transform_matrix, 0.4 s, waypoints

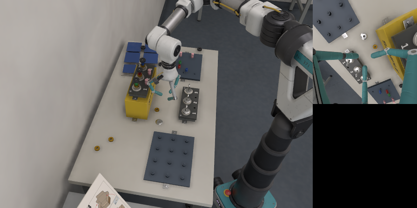R 371 -359 116, 0 0 -100, 0 -100 0, 39, tips 0 -26 167, 23 12 167, -22 13 168. Base. Camera 743 461 1063, -25 -63 -74, -94 35 2
matrix: 1.000 -0.004 -0.004 0.371 -0.004 -1.000 0.003 -0.359 -0.004 -0.002 -1.000 0.116; gripper: 0.039; thumb: 0.000 -0.026 0.167; index: 0.023 0.012 0.167; middle: -0.022 0.013 0.168
base: 0.000 0.000 0.000

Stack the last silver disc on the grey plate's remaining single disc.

matrix: 0.919 0.394 0.003 0.418 0.394 -0.919 0.005 -0.329 0.004 -0.003 -1.000 0.042; index: 0.022 0.012 0.167
